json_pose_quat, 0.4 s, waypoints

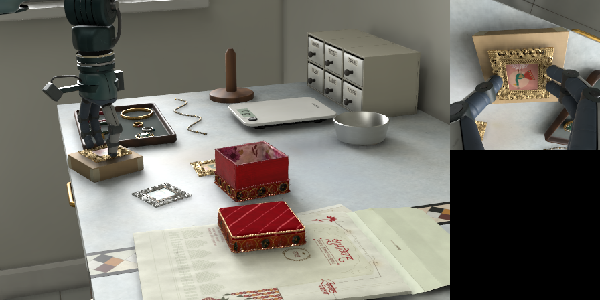R 328 295 43, 0 1 -100, -37 93 1, 46, tips 0 -31 122, 10 29 123, -10 29 123. Camera 236 -855 416, 24 92 -33, 96 -26 -3
{"arm": {"position": [0.328, 0.295, 0.043], "rotation": [0.000, 0.189, -0.982, -0.004], "gripper": 0.046, "thumb": [0.000, -0.031, 0.122], "index": [0.010, 0.029, 0.123], "middle": [-0.010, 0.029, 0.123]}}

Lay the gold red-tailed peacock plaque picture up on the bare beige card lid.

{"arm": {"position": [0.328, 0.295, 0.042], "rotation": [0.000, 0.189, -0.982, -0.005], "gripper": 0.051, "thumb": [0.000, -0.034, 0.122], "index": [0.010, 0.034, 0.123], "middle": [-0.010, 0.034, 0.123]}}
